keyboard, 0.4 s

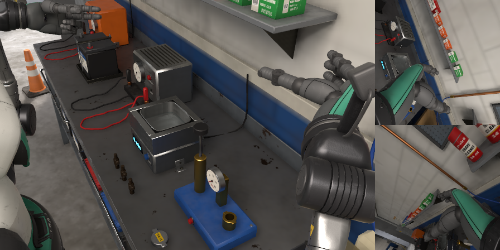R 161 216 460, -40 -6 92, 92 1 40, 96, tips 15 -12 123, 21 106 124, 4 106 125, -13 107 122, -28 104 102. L -243 251 847, 99 -1 -15, -15 -33 -93, 92, tips 15 7 124, 24 -97 126, 6 -101 125, -10 -40 67, -21 -39 60. Camera 1814, 0 57 82, 100 1 0

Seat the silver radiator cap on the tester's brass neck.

L> d44 f59 w2 i4 e2 j12 x18 thumb 0 -4 0 index 0 2 0 middle 0 3 0
